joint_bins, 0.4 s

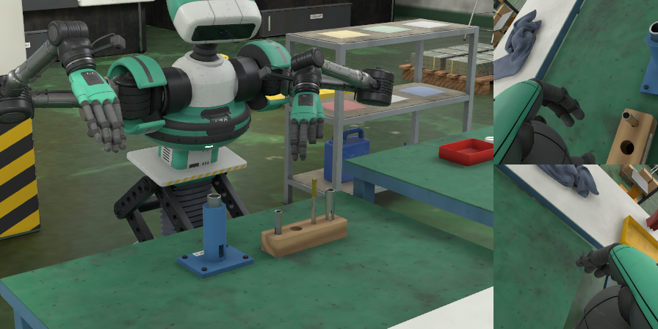R joints 94 103 -48 110 -82 85 -170, 406 -469 1102, 0 0 -100, 100 0 0, 96, tips 15 -12 123, 21 106 124, 4 106 125, -13 107 122, -28 104 102. L joints 93 44 -64 128 73 -81 39, 431 18 991, 2 -1 -100, -74 67 -2, 40, tips 15 -19 124, 24 -74 126, 6 -74 125, -10 -40 66, -22 -39 60. Torso joints 180. Camera 1819 -1198 1534, -76 58 -30, 61 79 0

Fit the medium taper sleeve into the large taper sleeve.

127 128 127 128 128 126 128 255 128 128 128 128 128 128 128 128 128 128 128 128 128 128 128 97 184 135 142 132 157 94 107 128 128 128 128 128 128 128 128 128 128 128 128 128 128 128 129
